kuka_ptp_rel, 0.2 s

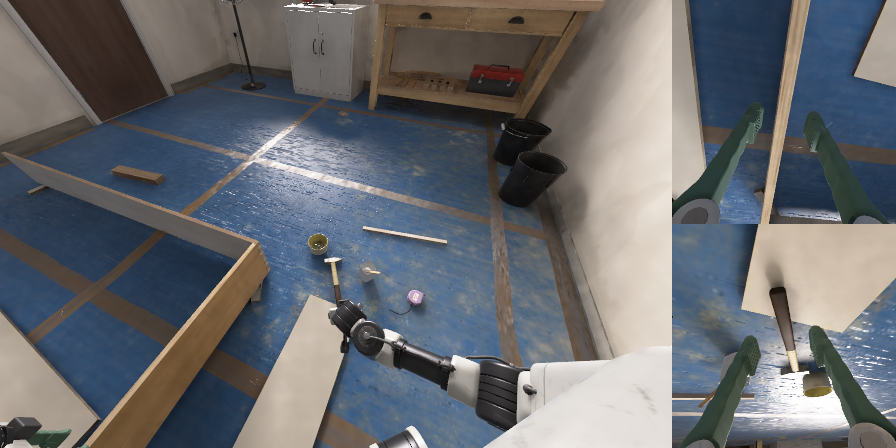R joints 53 10 -44 77 22 -60 39, 615 -171 138, 41 -11 -91, 25 97 0, 60. L joints 66 64 -35 95 -78 -26 59, 513 530 299, -1 0 -100, 71 70 -1, 50. Torso joints 16. Head -22 48. Camera 326 -30 989, 62 -25 -74, -37 -93 0

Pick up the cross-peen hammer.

R: PTP_REL {A1 0.36, A2 -0.43, A3 0.61, A4 -1.35, A5 -0.76, A6 0.82, A7 0.15}
